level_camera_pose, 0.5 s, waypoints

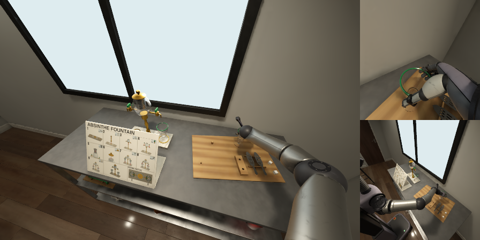R 409 569 527, -8 82 57, 99 1 13, 72, tips 12 -3 105, 18 83 106, 3 79 105, -11 79 102. Base. Head 0 41. Camera 691, 0 66 76, 100 0 0
R602642382492582557599501513072t500500500i500500500m500500500r500500500 B500500500 E500500

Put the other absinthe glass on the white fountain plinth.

R602637382492582557599500513057t500514501i499489502
